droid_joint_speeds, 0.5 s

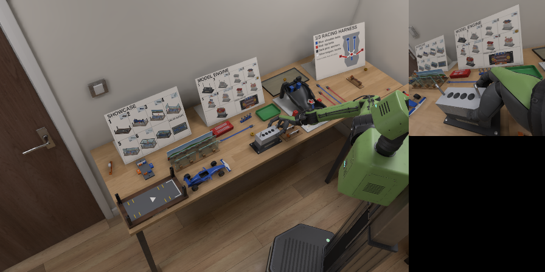R joints -34 61 93 2 122, 419 -424 84, 49 59 -64, 76 -65 -1, 50, tips 15 12 124, 24 77 125, 6 77 126, -10 43 56. Torso joints 771. Base. Camera 424 805 1447, 20 -61 -77, -95 -31 0

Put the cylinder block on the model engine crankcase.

[0.00, 0.00, 0.00, 0.00, 0.00, 0.30, -0.002, -0.049, 0.005, 0.002, 0.037, 0.003, 0.001, 0.036, 0.003, 0.000, 0.000, 0.005, 0.000, 0.000, 0.000, 0.000]
